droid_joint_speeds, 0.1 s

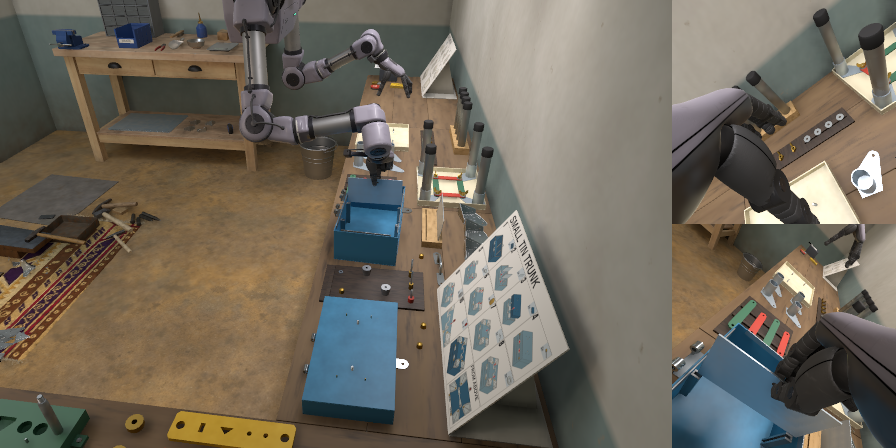R joints 0 29 102 71 -91 -80, 386 -295 962, 5 10 -99, 1 100 10, 0, tips 15 41 124, 21 52 125, 5 52 125, -12 42 56, -28 39 51. L joints -6 7 126 5 -82 4, 424 292 1048, 0 0 -100, -100 0 0, 96, tips 15 12 123, 26 -105 124, 5 -106 125, -16 -106 122, -40 -102 103. Torso joints 636. Base. Camera 427 -1549 1623, -11 83 -55, 99 13 0

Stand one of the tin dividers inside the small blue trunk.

[-0.09, 0.03, 0.05, 0.00, 0.17, -0.01, 1.00, 0.000, 0.000, 0.000, 0.000, 0.000, 0.000, 0.000, 0.000, 0.000, 0.000, 0.000, 0.000, 0.000, 0.000, 0.000, 0.00, -0.01, 0.00, 0.00, 0.00, 0.00, 0.00, 0.000, 0.000, 0.000, 0.000, 0.000, 0.000, 0.000, 0.000, 0.000, 0.000, 0.000, 0.000, 0.000, 0.000, 0.000, 0.000, 0.000, 0.000, 0.00]
